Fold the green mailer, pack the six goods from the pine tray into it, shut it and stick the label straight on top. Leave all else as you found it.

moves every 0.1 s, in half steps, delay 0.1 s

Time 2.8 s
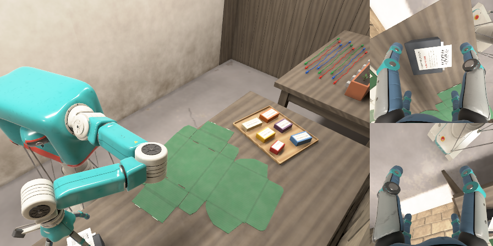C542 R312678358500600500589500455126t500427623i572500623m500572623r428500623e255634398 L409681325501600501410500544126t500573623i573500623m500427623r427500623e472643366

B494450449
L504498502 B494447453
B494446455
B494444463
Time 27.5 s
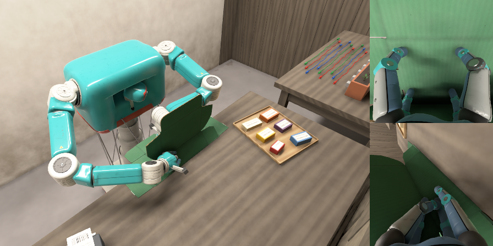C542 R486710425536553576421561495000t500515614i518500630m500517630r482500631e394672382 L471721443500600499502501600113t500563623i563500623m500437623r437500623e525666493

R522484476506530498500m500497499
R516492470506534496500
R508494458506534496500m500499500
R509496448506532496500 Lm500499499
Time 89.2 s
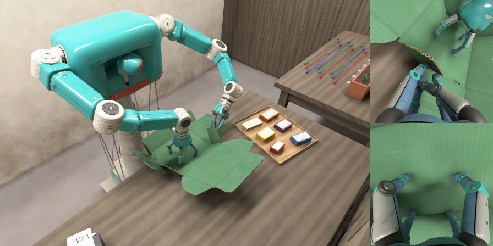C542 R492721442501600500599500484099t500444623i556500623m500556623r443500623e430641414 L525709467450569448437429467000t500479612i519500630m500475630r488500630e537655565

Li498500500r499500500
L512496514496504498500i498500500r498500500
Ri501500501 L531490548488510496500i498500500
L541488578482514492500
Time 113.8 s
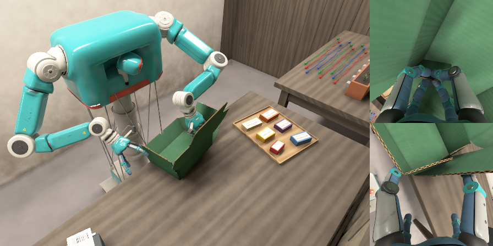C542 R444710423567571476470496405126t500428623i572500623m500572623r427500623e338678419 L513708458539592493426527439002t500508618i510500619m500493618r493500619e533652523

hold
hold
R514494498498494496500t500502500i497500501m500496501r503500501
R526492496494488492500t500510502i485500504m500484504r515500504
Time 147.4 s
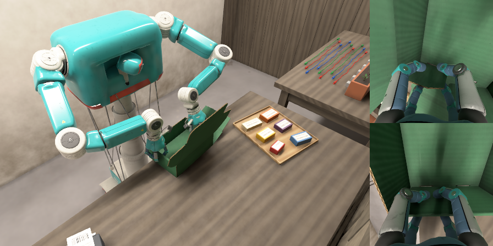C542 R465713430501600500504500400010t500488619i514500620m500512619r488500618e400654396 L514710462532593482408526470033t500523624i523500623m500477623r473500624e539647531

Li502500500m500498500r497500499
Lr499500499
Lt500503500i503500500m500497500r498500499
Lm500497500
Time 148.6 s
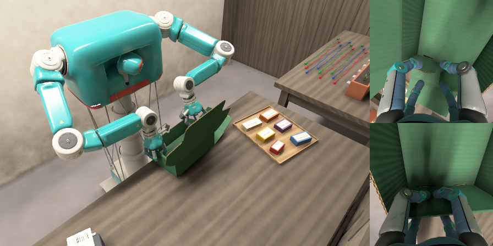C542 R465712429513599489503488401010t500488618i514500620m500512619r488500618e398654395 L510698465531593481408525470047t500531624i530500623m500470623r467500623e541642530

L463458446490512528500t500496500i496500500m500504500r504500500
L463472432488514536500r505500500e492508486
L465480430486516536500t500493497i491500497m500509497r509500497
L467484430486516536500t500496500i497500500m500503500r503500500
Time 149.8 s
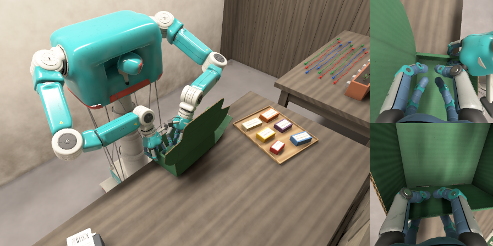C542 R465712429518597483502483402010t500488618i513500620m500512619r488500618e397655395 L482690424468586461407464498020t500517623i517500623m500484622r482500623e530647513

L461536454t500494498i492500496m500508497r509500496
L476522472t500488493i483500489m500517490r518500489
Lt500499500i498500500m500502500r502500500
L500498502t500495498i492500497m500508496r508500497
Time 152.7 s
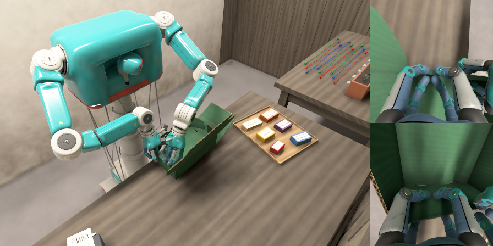C542 R465713429519597483501482402014t500487620i513500619m500514621r487500619e396655395 L476701414466586462407463499016t500515623i514500623m500486623r491500620e519652503

Lr488500507
Rt500501499i500500501m499495497 Lr486500507
L500510498r485500507
Lr484500507
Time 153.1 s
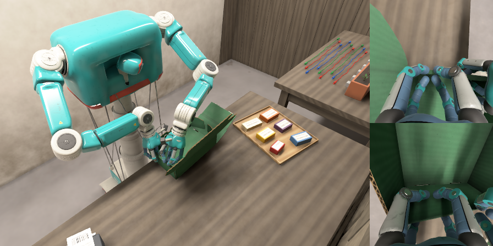C542 R465713429519597483501482402014t500487619i513500620m500515621r487500619e396655395 L476701414466586461407463499016t500515623i514500623m500485623r491500620e519652503

Lr482500508
Lr481500508
Lr480500508
L500514498502500498500r479500508
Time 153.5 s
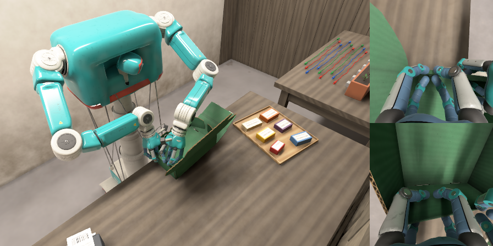C542 R465713429519597483501482402014t500487619i514500620m500515620r487500619e396655395 L476701414466586461407463499016t500515623i514500623m500485623r491500621e519652503

L500518498r478500508
Lr477500508
Ri500501500m499494497r504501498 L500518500r476500508
Ri500501500m499494497r504501498 Lr475500508
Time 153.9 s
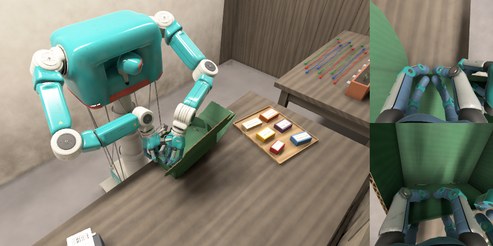C542 R465713429519597483501482402015t500487619i514500620m500515620r487500619e396655395 L476701414466586462407463500016t500515623i514500623m500485623r490500621e519651503

Ri500501500m499494497r504501498 Lr474500508
Ri500501500m499494497r504501498 Lr472500509
Ri500502500m499494497r504501499 Lr471500509
Ri500502500m498494497r504502499
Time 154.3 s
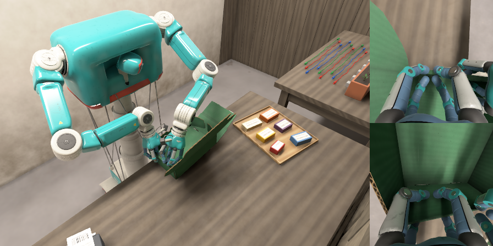C542 R465713429519597483501482402015t500487619i514500620m500515620r487500619e396655395 L476701413466586462407463500016t500515623i514500623m500485623r490500621e519651503

Ri500502500m498494497r504502498 L500510502r469500509
Ri500502500m498494497r504502498 L502494502
Ri500502500m498494497r504502498 L498480502r468500508
Ri500502500m499494497r503502498 L492472500
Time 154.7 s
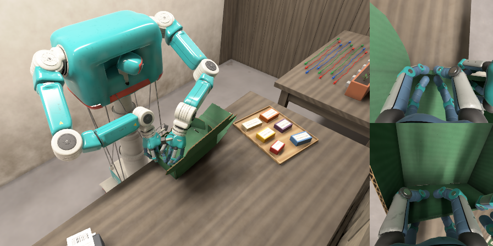C542 R465713429519597483501483402014t500486619i514500621m500514620r488500619e396655395 L476700414467586462407464499016t500515623i514500623m500485623r474500628e520651503

Ri500502500m499495498r503502499 L494470496m500501500r509500497
Ri500502500m499496498r503502499 L498484500r522500494
Ri499502500m499496498r503501499 Lr523500494
Rt500503499i499502500m499496498r503501499
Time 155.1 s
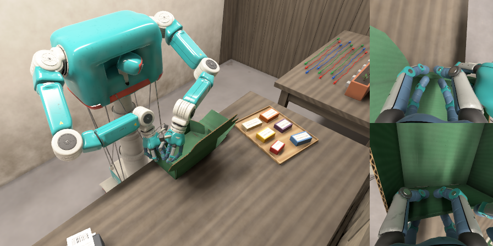C542 R465713429519597483501482402014t500486620i515500621m500513620r488500619e396655395 L475696413467586462407464499016t500515623i514500623m500485623r476500626e520649502

Ri499502500m499496498r503501499
Ri499501499m499496498r503501498 Lr503500499
Ri499501499m499496498r503501498
Rt500503498i499501499m499496498r503501498 L498496502
Ri499501500m499496498r503501499
Ri499501500m499496498r503501499
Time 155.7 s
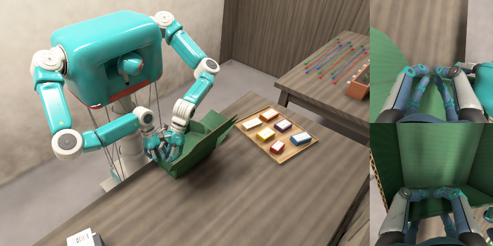C542 R465713429519597483501482402014t500486620i514500621m500513620r488500618e396655395 L475696413467586462407464499016t500515623i514500623m500485623r485500623e520649502

Ri499501500m499497498r503501499
Ri499501500m499497499r503501499
Ri499501500m499497499r503501499 L498500500
Ri499501499m499497498r503501498 L498506498500502500500
Ri499501499m499496498r503501498 L498514496
Ri499501499m499496498r503501498 L498518496500502500500
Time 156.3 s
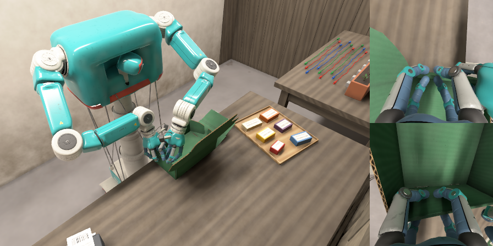C542 R465713429519597483501482402014t500486619i514500621m500514620r488500618e396655395 L475697413467586462407464500016t500515623i514500623m500485623r485500623e520649501

Ri499501500m499497499r503501499 L498520498
Ri499501500m499497499r503501499 L498520500
L500524504
L500522504m500496502
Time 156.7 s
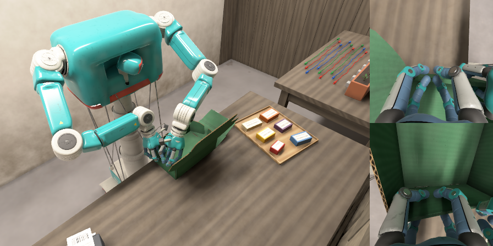C542 R465713429519597483501482402014t500486619i514500621m500514620r487500618e396655395 L475700412466586462407464501013t500515623i514500623m500489622r488500622e518650501

Lm500494503r494500503
Lm500491505r492500504
Lm500489505r490500504
Lm500488505r489500505
Lm500486506r488500505
Lm500485506r487500506
Lm500484506r485500506
Lm500482507r484500506
Lm500481507r483500506
Lm500480507r482500507
Lm500479507r481500507
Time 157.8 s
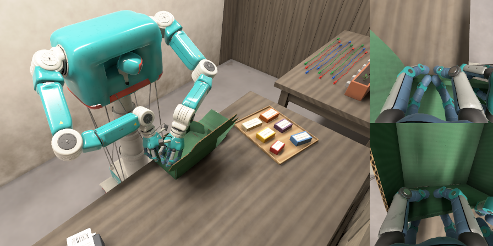C542 R465713429520597483501482402014t500486619i515500621m500514620r488500618e396655395 L474701412466586462407464501010t500515623i514500623m500491621r490500621e518650501

Lm500478507r480500507
Lm500478507r480500507
Lm500477507r479500506
Lm500477506r479500506
Lm500476506r478500506
Lm500476506
Lm500476506r478500506
L504510506m500475506
L502502504502500500500r477500506
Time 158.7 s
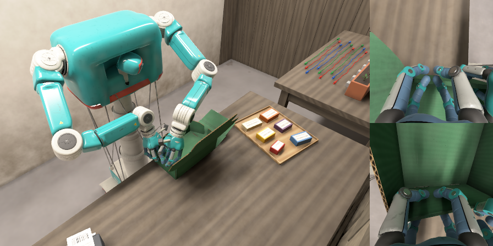C542 R465713429520597483501482402014t500486619i515500621m500514620r488500618e396655395 L474700412466586462407464501014t500515623i514500623m500487622r487500622e518650501

L504496504m500476506
L506492506m500480505r483500504e502504504
L508494508m500485503r489500502
Rt500504498i497501499m500499500r503501499 L508496510m500494501r496500501
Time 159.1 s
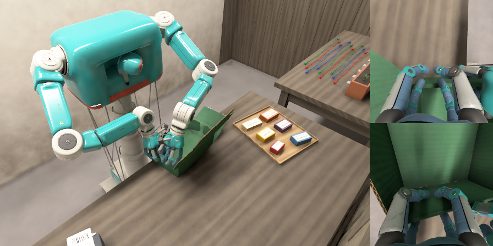C542 R465713429520597483502482402013t500486619i515500621m500513620r487500619e396655395 L474698412466586462407464501030t500515623i514500623m500472627r473500627e518650501

Ri497501498r503501499 Lm500499500r499500500
Rr503501499 Lm500504499r502500499
Lm500508498r505500499
Rm500497498 Lm500511497r507500498
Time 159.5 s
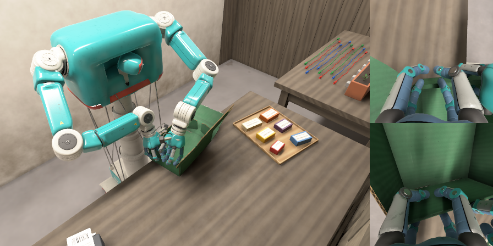C542 R465713429520597483502482402013t500486619i516500621m500513620r487500619e397655395 L475698413466586462407463501031t500515623i514500623m500470628r474500627e519650502

Lm500512497r508500498
Rr504501498 L500496502m500510497r508500497
Rm500498499 L500490500t500502500i502500500m500505498r504500498
Rm500499499 L498480498r502500498
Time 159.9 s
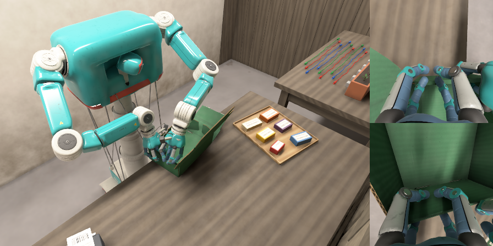C542 R465713429519597483502482402012t500486619i516500621m500512619r487500619e396655395 L476698413466586463407464501019t500515623i514500623m500483624r482500624e519650502

L500480502500496500500
L504492510500488500500
L508502514500482500500
L508506516500480500500
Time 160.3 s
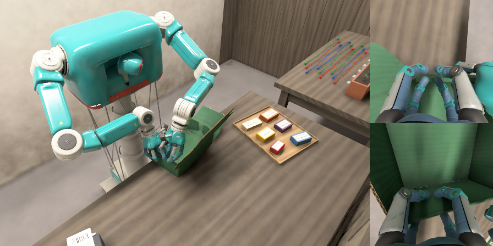C542 R465713429519597483502482402012t500486619i516500621m500512619r487500619e396655395 L477696414468586460407464495020t500517623i516500623m500484623r483500623e521649503

L506504512500484500500
Rm501499500 L504500506500492500500
Rm501499500
Rr505501497
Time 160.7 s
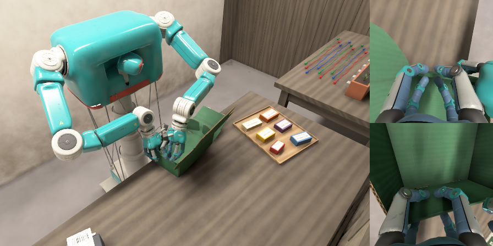C542 R465713429519597483502482402012t500486619i516500621m500513619r487500619e396655395 L478697416472586458408464487020t500517623i516500623m500483623r483500623e522651505

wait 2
L496504498500504500500
L496512494500506500500
L496516496
Rm501499500 L498518500
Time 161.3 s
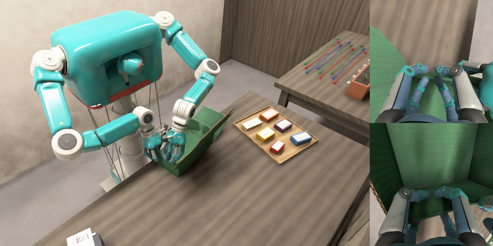C542 R465713429519597483502482402013t500486619i516500621m500513620r487500619e396655395 L477699415471586459408463489019t500517623i516500623m500484623r483500623e521651505

Rm501499500 L498520502
Ri497501499m501499499r505501497 L500526502
Ri497501499m501499499r505501497 L500526502m500496502r497500503
Ri497501499m502499499r505501497 Lm500494503r495500504
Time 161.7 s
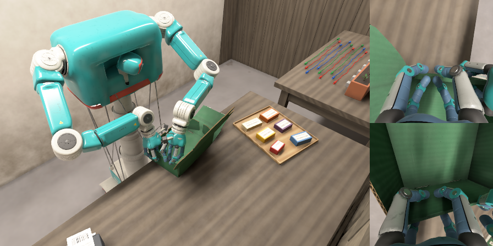C542 R465713429519597483502482402013t500486619i516500621m500513620r487500618e396655395 L477700414471586458408463490015t500517623i516500623m500489620r488500620e521652505

Ri497501499m502500500 Lm500491504r492500505
Ri497501499m502500501r505501498 Lm500490505r490500505
Ri497501499m502500501r505501498 Lm500489505r489500505
Ri497501499m502499500r505501498 Lm500487506r487500506
Rt500502499m501499500r504501498 Lm500486506r486500506
Rt500501500i499500500r501500500 Lm500485507r485500507
Rt500499500i501500500m500501500r499500500 Lm500484507r483500507
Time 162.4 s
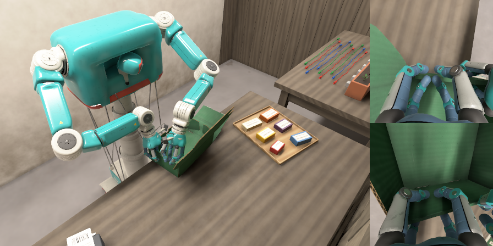C542 R465713429519597483502482402014t500486620i516500621m500513620r487500619e396655395 L477700414471586458407463490014t500517623i516500623m500489620r490500621e521652505

Rt500498500i502500500m500503500r498500500 Lm500482507r482500507
Rt500498500i503500500r498500500 Lm500481507r480500507
Ri502500500 Lm500480508r479500507
Lm500478508r478500507
L500524504m500477508r477500507
L500526504m500476508r476500507
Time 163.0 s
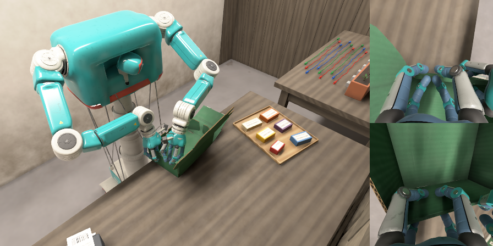C542 R465713429520597483502482402018t500484620i518500621m500516620r484500619e396655395 L477700414471586458407463490014t500517623i516500623m500489621r489500621e521652505

L500530504m500475508r475500507
L502530506m500474508r474500507
L502530506m500473507r473500507
Rr500500499 Lm500472507r472500507
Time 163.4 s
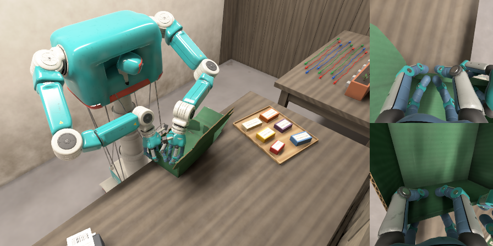C542 R465713429520597483502482402019t500484620i519500621m500516620r484500619e396655395 L477700414471586457408463490015t500517623i516500623m500489621r489500621e521652505

Lm500471507r471500507
Lm500470507r470500507
Lm500469508r468500507
Lm500468507r468500507
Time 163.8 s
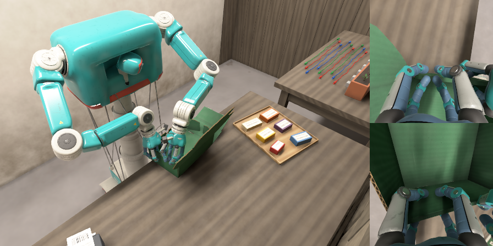C542 R465713429520597483502482402019t500484620i519500621m500516620r484500618e396655395 L477700414471585457408463490016t500517623i516500623m500488621r488500621e521652505

Lm500468507r468500507
Lm500468507r467500507
Lm500467507
R500498498 Lm500466507r466500507
Lr465500507
Rr500500501 Lm500465507r465500506
Rr501500501 Lr465500506
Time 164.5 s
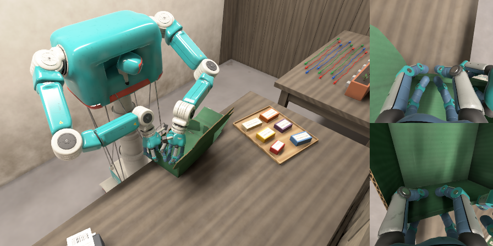C542 R465713429520597483502482402019t500484620i519500622m500516620r484500618e396655395 L477700414470585457408463490018t500517623i516500623m500485622r485500622e521652505

Lm500466506
Rr501500500 Lr465500506
Rt500501500 L504528506t500502500i502500500m500463505r463500505
Rt500501500 L502516504m500462505r462500505
Rt500501499 L502502504t500504500i504500500m500460504r460500504
L502494504m500464502r464500502
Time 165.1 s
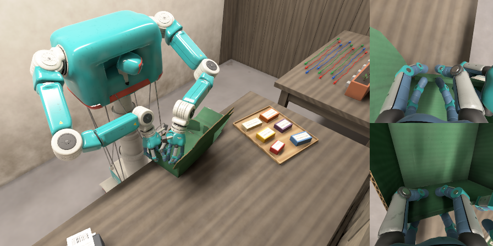C542 R465713429520597483502482402019t500484620i519500622m500516620r485500619e396655395 L477698414470585457408463490028t500518623i518500623m500477625r477500625e521652504

L504486506t500504500i504500500m500469500r469500500
L500474504i503500500m500510498r474500499
R502496496504498506500t500499500i501500500m500501500r499500500 L512460520m500526497r512500498
R508494492514494516500 L537460554m500528497r527500498
